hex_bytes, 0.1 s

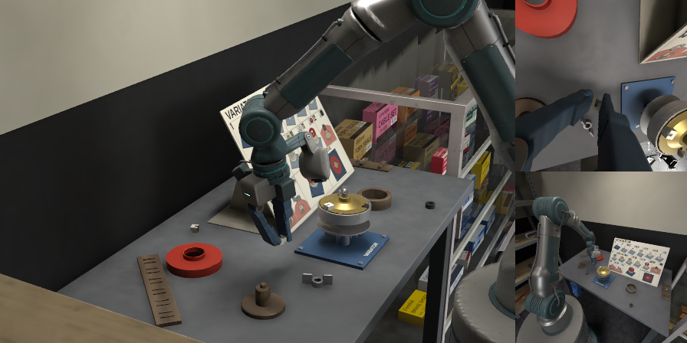R 40 647 1265, 15 98 14, 76 -20 62, 14. Base. Camera 719, 0 38 93, 100 1 0

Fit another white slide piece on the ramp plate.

7D188A7D08097989ABFEC800800800
